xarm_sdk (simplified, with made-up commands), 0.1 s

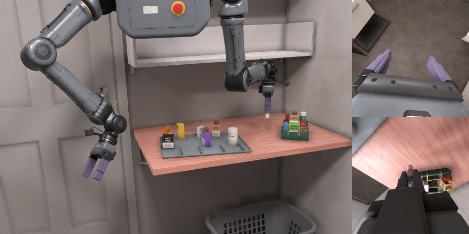R 383 -464 144, 0 1 -100, 96 -27 0, 18. L -204 271 53, -59 33 -74, 70 67 -26, 94. Base. Camera -1241 -125 536, 96 8 -25, 7 -100 -4
right.set_servo_cartesian([382.7, -463.7, 144.1, -179.9, -0.3, 74.6])
right.set_gripper_position(163)
left.set_servo_cartesian([-204.1, 270.9, 53.0, -160.9, -38.7, 121.5])
left.set_gripper_position(850)
base.move(0.0, 0.0, 0.0)

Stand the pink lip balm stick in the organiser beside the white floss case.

right.set_servo_cartesian([395.3, -515.5, 146.0, -180.0, -0.2, 74.0])
right.set_gripper_position(142)
left.set_servo_cartesian([-204.1, 270.8, 53.0, -160.9, -38.7, 121.5])
base.move(0.0, -0.1, 0.0)
